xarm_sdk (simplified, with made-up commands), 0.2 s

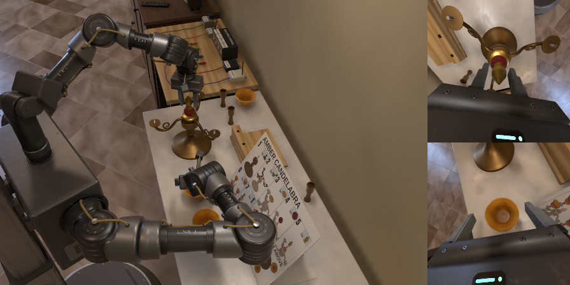R 465 -100 107, 32 56 -76, 86 -51 -1, 108. L 613 132 229, 0 -1 -100, -60 80 0, 42. Base. Camera -23 -842 1215, 42 55 -72, 79 -62 -1
right.set_servo_cartesian([464.9, -100.3, 106.9, -179.5, -40.4, 59.2])
right.set_gripper_position(832)
left.set_servo_cartesian([613.2, 131.6, 229.3, -179.7, -0.5, -143.0])
left.set_gripper_position(328)
base.move(0.0, 0.0, 0.0)

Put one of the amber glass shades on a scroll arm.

right.set_servo_cartesian([466.2, -98.7, 99.7, -179.5, -40.4, 59.2])
left.set_servo_cartesian([613.3, 131.5, 229.2, -179.7, -0.5, -142.9])
base.move(0.2, 0.0, 0.0)
